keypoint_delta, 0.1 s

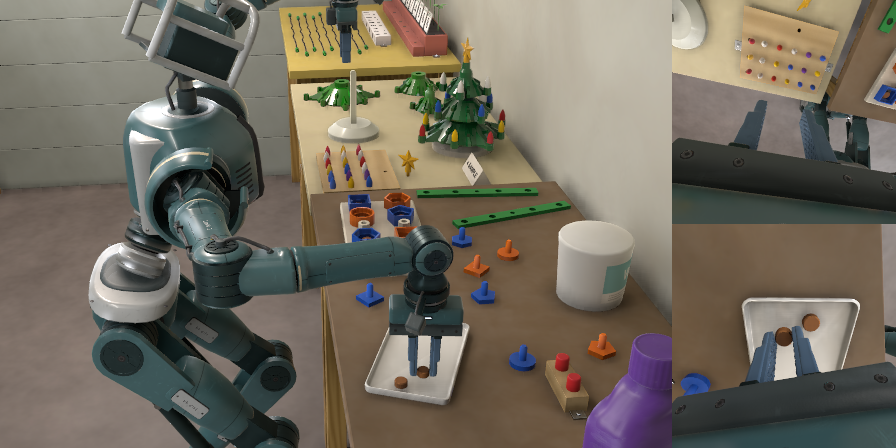R 126 821 1135, 0 100 0, -100 0 5, 20. L 14 579 2083, -1 100 0, 9 0 -100, 40. Base. Camera 862, -1 45 89, 100 1 0

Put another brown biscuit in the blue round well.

R502480552496501504505501494 L500500500500500500501500500 B500500500
